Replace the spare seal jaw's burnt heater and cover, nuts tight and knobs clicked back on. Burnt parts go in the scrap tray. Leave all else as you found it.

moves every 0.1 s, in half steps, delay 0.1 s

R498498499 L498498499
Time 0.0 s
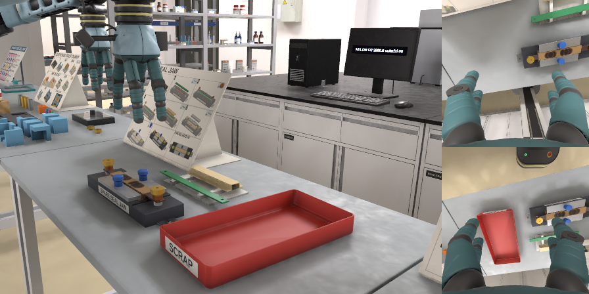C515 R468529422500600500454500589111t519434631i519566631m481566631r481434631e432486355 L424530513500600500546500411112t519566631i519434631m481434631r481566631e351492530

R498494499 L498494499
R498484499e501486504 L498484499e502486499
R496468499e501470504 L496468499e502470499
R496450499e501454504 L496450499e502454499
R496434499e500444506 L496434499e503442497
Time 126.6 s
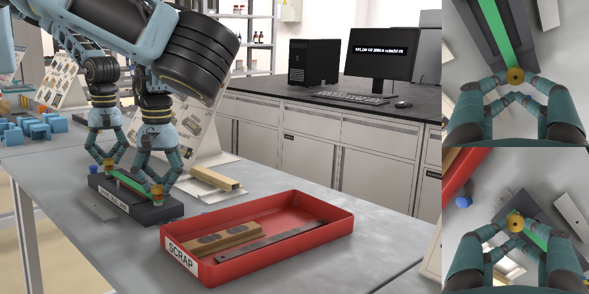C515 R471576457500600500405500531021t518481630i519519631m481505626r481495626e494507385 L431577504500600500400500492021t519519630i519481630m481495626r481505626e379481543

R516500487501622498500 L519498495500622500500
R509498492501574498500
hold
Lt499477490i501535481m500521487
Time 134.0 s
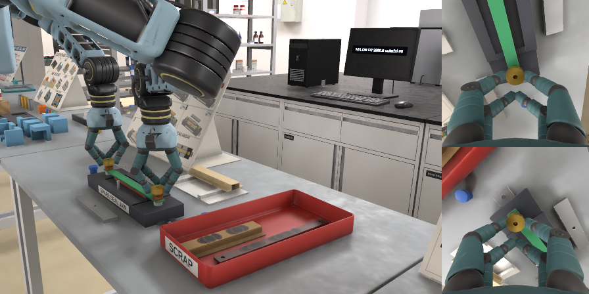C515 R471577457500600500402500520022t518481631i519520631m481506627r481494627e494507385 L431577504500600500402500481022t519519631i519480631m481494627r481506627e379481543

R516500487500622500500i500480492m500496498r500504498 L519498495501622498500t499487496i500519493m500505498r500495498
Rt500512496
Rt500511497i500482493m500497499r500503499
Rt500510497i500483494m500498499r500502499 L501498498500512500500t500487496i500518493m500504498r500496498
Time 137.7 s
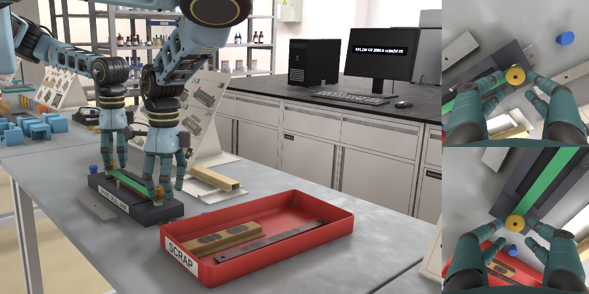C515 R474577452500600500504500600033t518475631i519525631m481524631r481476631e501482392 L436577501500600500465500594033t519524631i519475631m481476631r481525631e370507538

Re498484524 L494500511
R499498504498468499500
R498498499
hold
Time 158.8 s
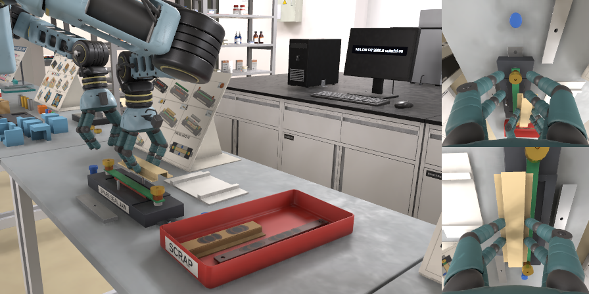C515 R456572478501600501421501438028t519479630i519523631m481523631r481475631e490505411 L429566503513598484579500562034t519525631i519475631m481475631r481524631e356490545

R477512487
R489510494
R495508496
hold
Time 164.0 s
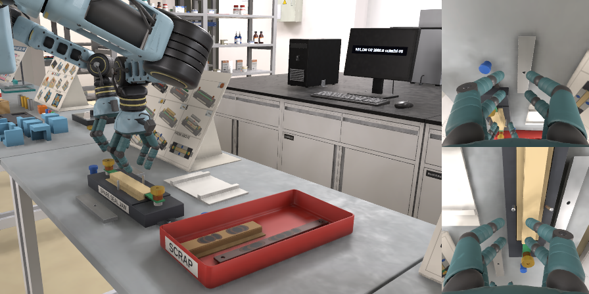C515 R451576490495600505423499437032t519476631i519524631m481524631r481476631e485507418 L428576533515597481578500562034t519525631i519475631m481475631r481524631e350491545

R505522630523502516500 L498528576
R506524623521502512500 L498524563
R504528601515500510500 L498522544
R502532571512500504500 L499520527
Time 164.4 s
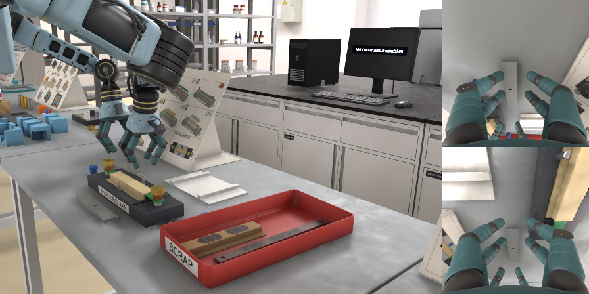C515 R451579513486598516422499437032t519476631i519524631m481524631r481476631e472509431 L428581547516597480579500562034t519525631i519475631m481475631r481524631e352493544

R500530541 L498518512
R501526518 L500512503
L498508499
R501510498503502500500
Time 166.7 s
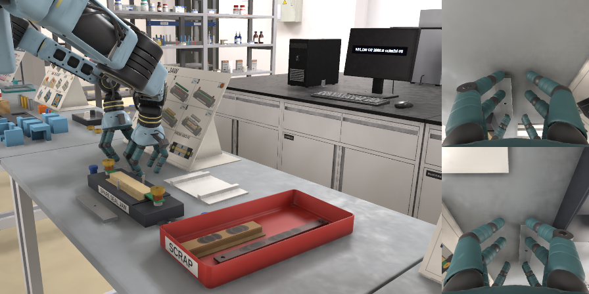C515 R450589522484597519423500437032t519476631i519524631m481524631r481476631e462510438 L428588548516597480578500562033t519525631i519475631m481475631r481524631e355496544

R498450493 L504452488
R505442478 L511442470
R514440457502502501500i500501500 L522440451
R529448426 L537448419
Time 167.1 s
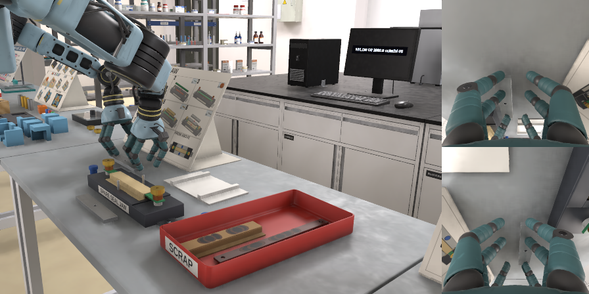C515 R450583521484597519423500437032t519476631i519524631m481524631r481476631e466509436 L428583548516597481578500562033t519525631i519475631m481475631r481524631e354493544

R542458400 L548458393
R548468380 L556468373
R552474369 L561472364498500499500
R553476365 L562476360e564506498
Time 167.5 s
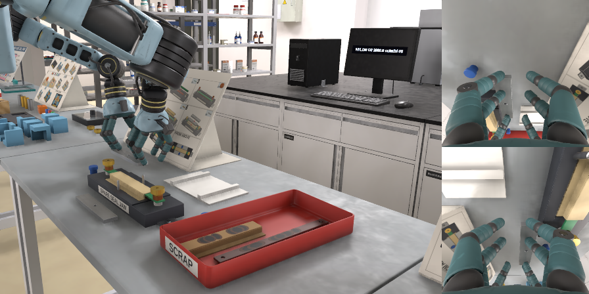C515 R456577508485597520422501437032t519476631i519524631m481524631r481476631e480509423 L434576535515597481578500562033t519525631i519475631m481475631r481524631e355492545

R553478365i500501501 L562478360
R553478368 L561480361
R551482374 L557480366
R544486389 L549484383
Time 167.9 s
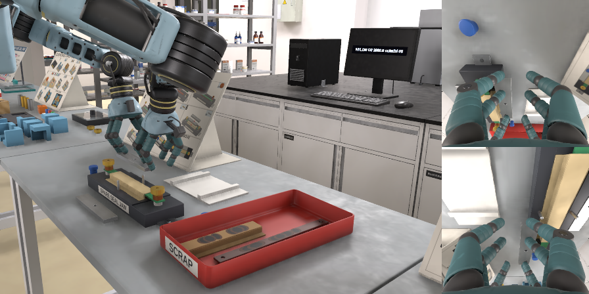C515 R465573488485597520422501437033t519476631i519525631m481524631r481476631e491507404 L443573516515597481579500562033t519525631i519475631m481475631r481524631e365493544

R533492411 L540490403
R522500438 L527500432
R512506463 L518506455
R504510483 L510510475
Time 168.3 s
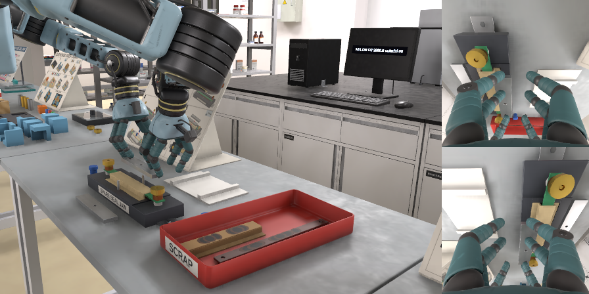C515 R471572473484597520422501437033t519476631i519525632m481524631r481476631e495505389 L450572500515597481579500562033t519525631i519476631m481475631r481524631e375495542

R499510494i500499500 L506510487
hold
hold
hold
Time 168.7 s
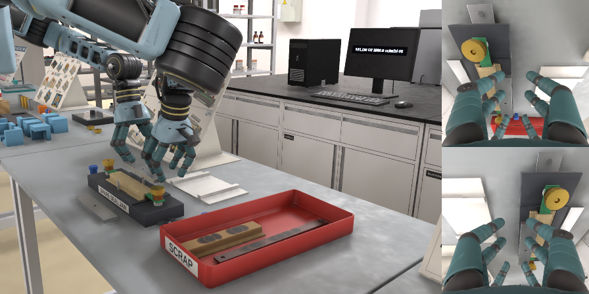C515 R473574471484597519422500437032t519476631i519524631m481524631r481476631e495505386 L451574498515597480579500561033t519525631i519476631m481475631r481524631e377496541

Ri500500499
hold
hold
R495500503 L497500495
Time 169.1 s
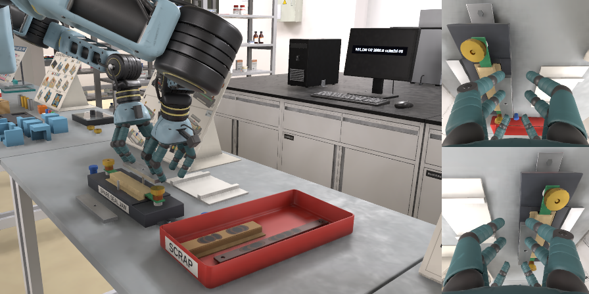C515 R473574471484597519422500437032t519476631i519524630m481524631r481476631e495505386 L451574498515597480579500561033t519525631i519476631m481475631r481524631e377496541

R493502505502498501500 L495502496498496499500
R493506505 L495506496
R493506505i500501501 L498508496
R495508503 L499508494
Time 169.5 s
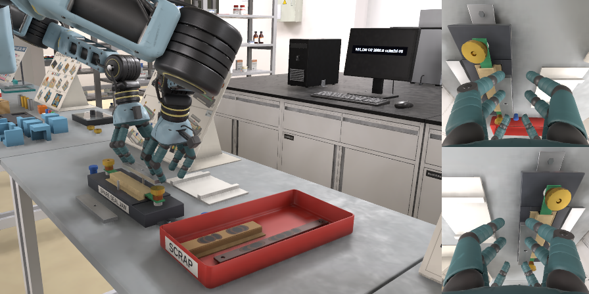C515 R472574471484597519423500436032t519476631i519524630m481524631r481476631e495505387 L450574498516597480578500562033t519525631i519476631m481475631r481524631e376497541

R494508501 L499508494
R494506501
hold
L501500496
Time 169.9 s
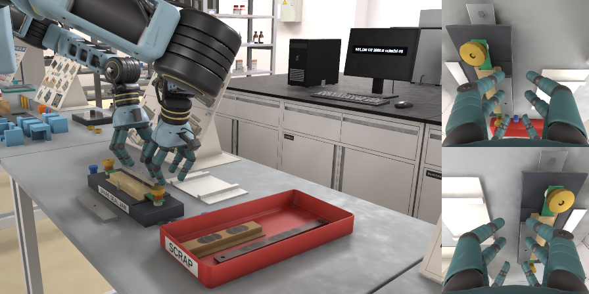C515 R472576471484597519423500436032t519476631i519524631m481524631r481476631e495506387 L450576498516597480578500562033t519525631i519476631m481475631r481524631e376497541

hold
Li500499500
hold
R495500503 L501500496
R495510503 L501510496
R494522501 L501522496
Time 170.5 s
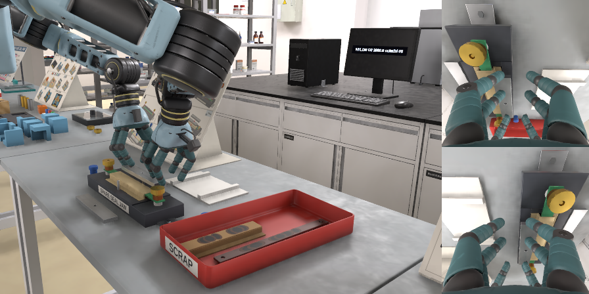C515 R472576471484597519423500436032t519476631i519524631m481524631r481476631e495506387 L450576498516597480578500563034t519525631i519475631m481475631r481524631e376497541

R494526501 L501526496i500501500
R494522501 L502522494
R496514502 L501514496
hold
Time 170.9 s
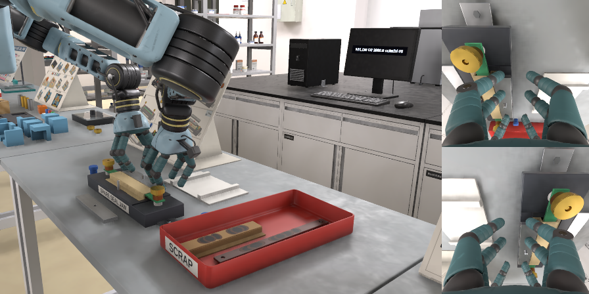C515 R472580471483597519423500436032t519476631i519524631m481524631r481476631e494507388 L450580498516597480578500563033t519525631i519475631m481475631r481524631e377499540

hold
hold
hold
R500498497 L496498499
R503496493 L492496504
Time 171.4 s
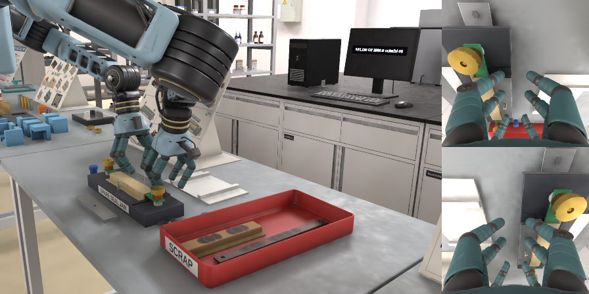C515 R472580471483597519423500436032t519476631i519524631m481524631r481476631e494508388 L450580498516597480578500563033t519525631i519475631m481475631r481524631e377499540

R505484491 L492486504
R502472491 L493472502
R492460488 L488460496e492478509
R476458478 L479458485
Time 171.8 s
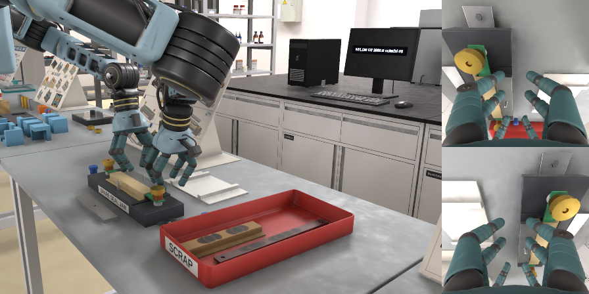C515 R473577470483597520423500436033t519476631i519525631m481524631r481476631e494506386 L449577499516597480578500563033t519525631i519476631m481475631r481524631e375498541

R453468459 L455468464
R428480439500502500500 L432482445
R406494422 L408496426
R394502412e492504450 L396506416500502500500
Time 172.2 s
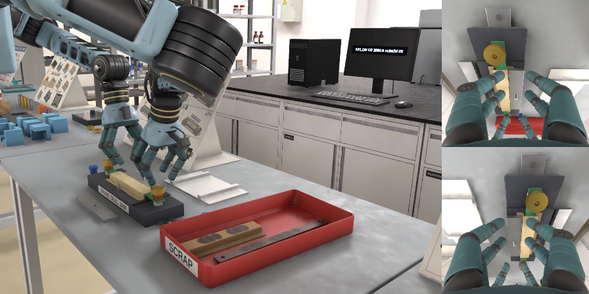C515 R464574463484597520422500437033t519476631i519525631m481524631r481476631e494505380 L441574492516597480578500563033t519525631i519476631m481475631r481524631e371496542

R388506407 L391510409
R388512407499502502500 L391516409e471520497
R400520417 L400520417499502502500e477526494
R416528432 L414528428e481530492
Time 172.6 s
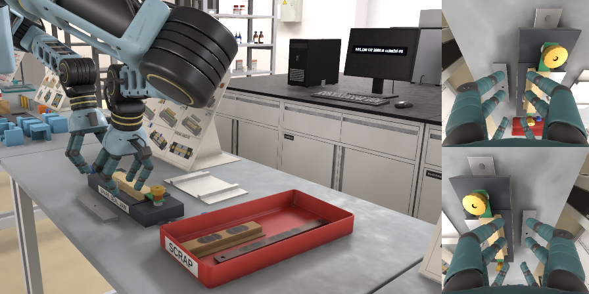C515 R450575451484597521422501437033t519476631i519525631m481524631r481476631e493506374 L427575481517597481578499562033t519525631i519476631m481475631r481524631e366499542

R441542452 L438538450e489532488
R464550471 L461546469e496528489
R481548485 L481542485
R492536494 L491534492
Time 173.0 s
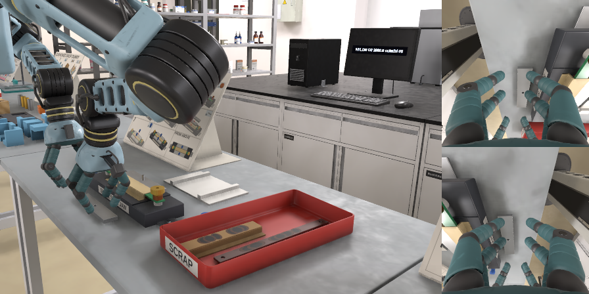C515 R441581444484597520422500438033t519476631i519525631m481524631r481476631e490510370 L417581473516597480579500562033t519525631i519476631m481475631r481524631e364503541

R497522497
hold
hold
hold
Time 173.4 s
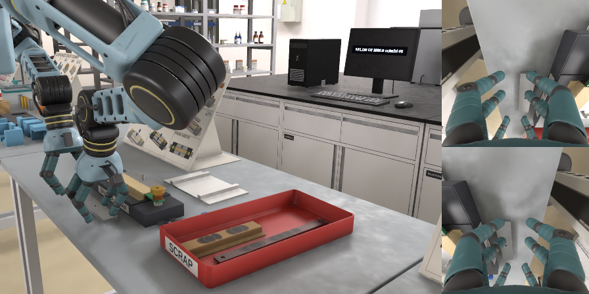C515 R440585443484597520422500438033t519476631i519525631m481524631r481476631e489512370 L417584472516597480579500562033t519525631i519476631m481475631r481524631e364505540

R498500499
hold
hold
hold
L499500502
hold
R497500500
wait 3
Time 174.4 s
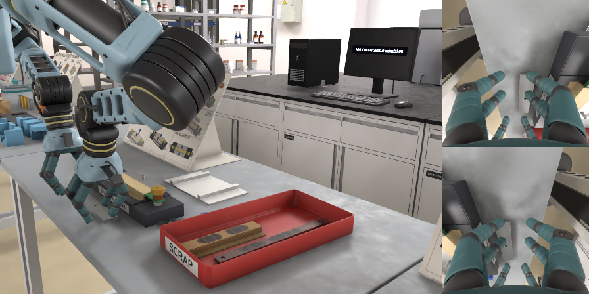C515 R440585443484597520422500438033t519476631i519525631m481524631r481476631e489512370 L417585473516597480579500562033t519525631i519476631m481475631r481524631e364505540

R501510498 L498512499
R503520500 L498522499
R503524500 L498526499
R500520500 L501522498
R499512502 L501512496
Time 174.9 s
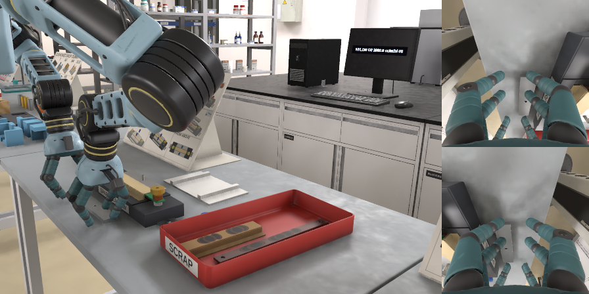C515 R441587443484597520422500438033t519476631i519525631m481524631r481476631e489513371 L417587473516597480579500562033t519525631i519476631m481475631r481524631e364506540

R495506503 L503506493
R492502507 L505502491
R491500508 L506500489
hold
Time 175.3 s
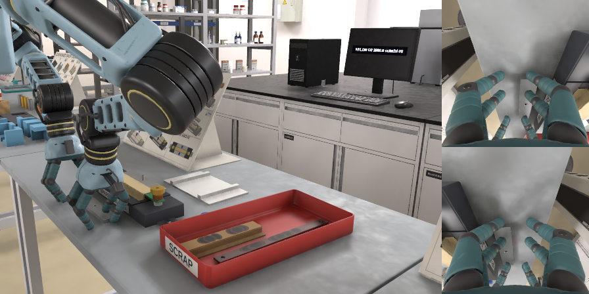C515 R440589444484597520422500438033t519476631i519525631m481524631r481476631e488514372 L418589472516597480579500562033t519524631i519476631m481475631r481524631e365507539

R495498503
R496492502 L501492496
R496482502t499500500 L501482496
R499460502 L503460497
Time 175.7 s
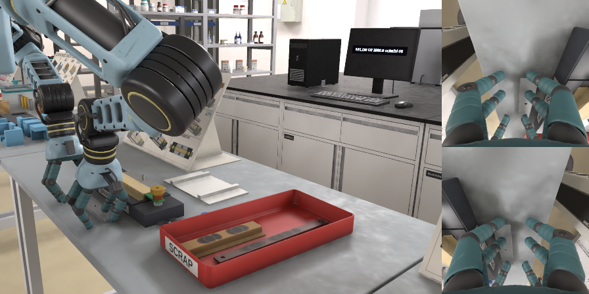C515 R440588445484597520422500438033t519476631i519525631m481524631r481476631e488514372 L418588471515597480578500562033t519524631i519476631m481475631r481524631e366508539

R502440504 L504442501t499501500
R515428517e521470506 L520428514
R532426531t499500500e523464516 L537426527
R549434545 L553434540t498500500
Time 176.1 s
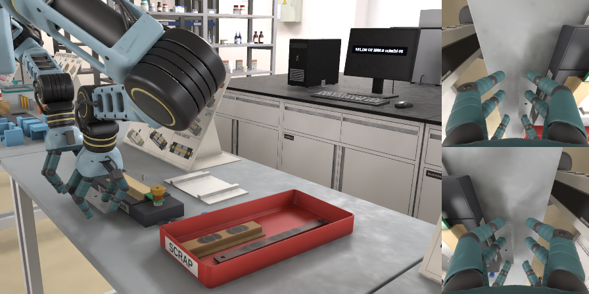C515 R441582445484597520421500438032t519476631i519525631m481524631r481476631e490512372 L419582472516597480578500562033t519525631i519476631m481475631r481524631e365505540

R557446551 L560444546
R547466543 L551466539e515468510
R530486532 L535486526
R515500517t498500500 L520500514
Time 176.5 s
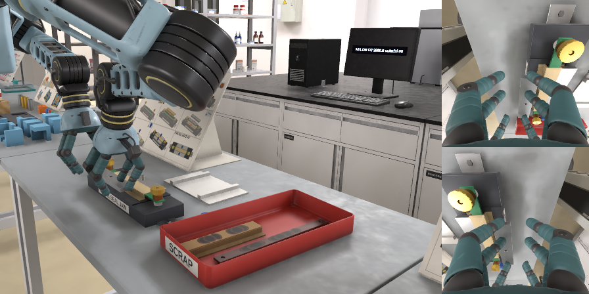C515 R449573452484597519421499438032t519476631i519525631m481524631r481476631e493507375 L427573479515597480578500562033t518525631i519476631m481475631r481524631e367498542

R502506510 L509508505
R499506504 L504506498
hold
hold
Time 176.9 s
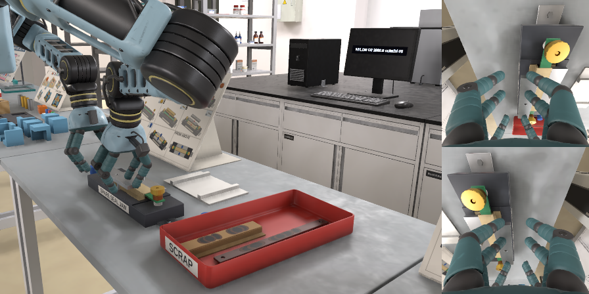C515 R451574454484597519421499438032t518476631i519525631m481524631r481476631e493507376 L429574481515597480578500562033t518525631i519476631m481475631r481524631e368498542

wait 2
R496500502 L501500496t499499500
R497502503503496500500t499500500 L501502496500500497500
R497504503 L501506496
R497506503 L499508494
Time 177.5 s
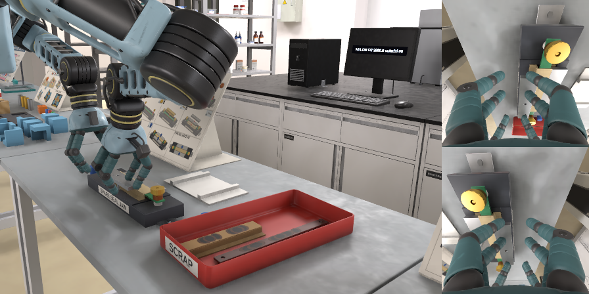C515 R451574454484597520422500438032t518476631i519525631m481524631r481476631e493507376 L429574481516597481578500563032t518524631i519476631m481475631r481524631e368499542

R496508502 L499508494
R496508502 L501508496t499501500
hold
hold
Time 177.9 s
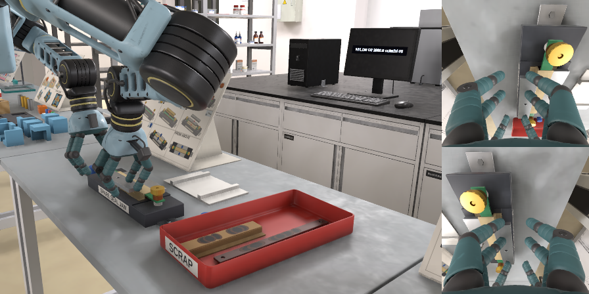C515 R451576454484597520422500438032t518476631i519525631m481524631r481476631e493507376 L429576481516597481578500563032t518524631i519476631m481475631r481524631e368499542

hold
hold
R494512501 L501512496
R494524501 L501524496
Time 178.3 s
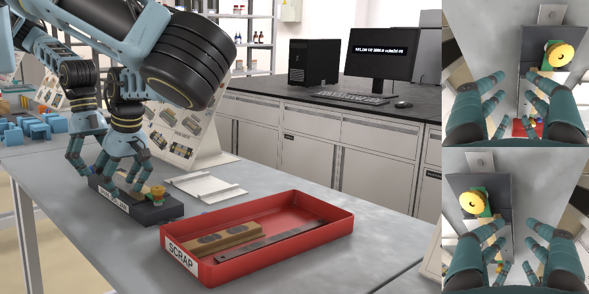C515 R451576454484597520422500438032t518476631i519525631m481524631r481476631e493508376 L429576481516597481578500563032t518524631i519476631m481475631r481524631e368499542

R494530501 L499528494
R496524502 L499524494
R496514502t499499501 Lt500501501
L501506496
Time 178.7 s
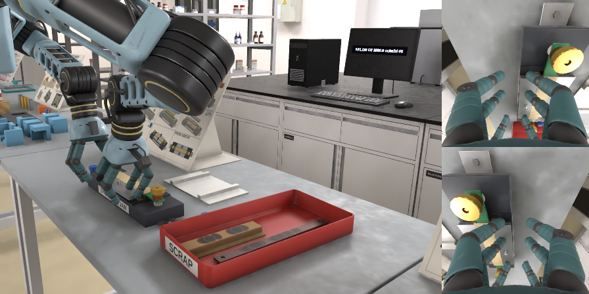C515 R451580454484597520422500438032t518476631i519525631m481524631r481476631e492509376 L429580481516597481578500563032t518524631i519476631m481475631r481524631e368501541

hold
Rt500499500 Lt499502500
R495500503
hold
R497500500 L500500497
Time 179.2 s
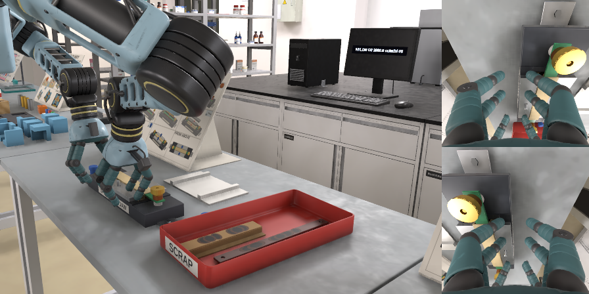C515 R451580454484597520422500437033t519476631i519525631m481524631r481476631e492509376 L429580481516597481578499563033t519524631i519476631m481475631r481524631e368501541

R501500496t499499500 L496500502
R503498493 L492498507
R505484491t499499500 L492486507t499502501
R503468493 L493472505500500500500
